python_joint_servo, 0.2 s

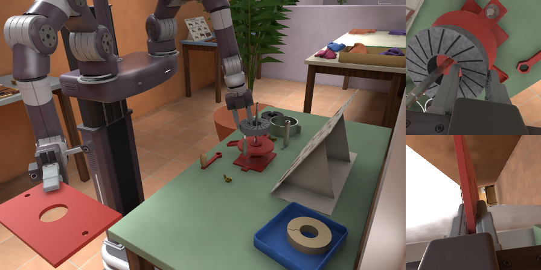R joints 77 32 75 73 -39 -90 90, 297 -584 268, 79 -61 1, 0 -1 -100, 12. L joints -17 37 35 90 -44 11 -7, 459 93 158, 19 8 -98, -90 -38 -21, 38. Torso joints 840. Base. Camera 803 -874 622, -43 79 -44, 89 46 -4
right.servo_j([1.346, 0.562, 1.304, 1.267, -0.685, -1.575, 1.566])
right.gripper.move(0.012)
left.servo_j([-0.301, 0.642, 0.619, 1.578, -0.760, 0.186, -0.125])
left.gripper.move(0.038)
torso.move(0.840)
base.move(0.000, 0.000, 0.000)

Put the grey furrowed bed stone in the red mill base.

right.servo_j([1.347, 0.572, 1.306, 1.257, -0.685, -1.593, 1.565])
right.gripper.move(0.000)
left.servo_j([-0.297, 0.676, 0.745, 1.432, -0.870, 0.174, -0.018])
left.gripper.move(0.035)
